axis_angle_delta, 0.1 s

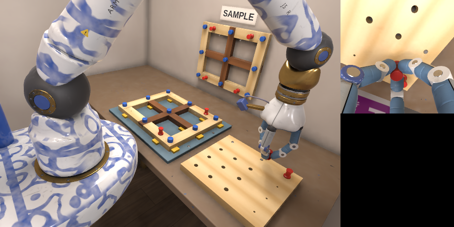R 436 -284 942, 0 0 -100, 100 -1 0, 6, tips 0 -11 146, 8 5 146, -11 6 146. Base. Camera -27 -411 1276, 59 63 -51, 75 -65 6

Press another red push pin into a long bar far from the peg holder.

position: 1.3 5.5 0.0; rotation: 0.83 0.52 0.22 0.2; gripper: 0.0; thumb: 0.0 1.4 -0.7; index: -1.8 -1.1 -1.3; middle: 1.8 -1.1 -1.2
base: 0.0 0.0 0.0
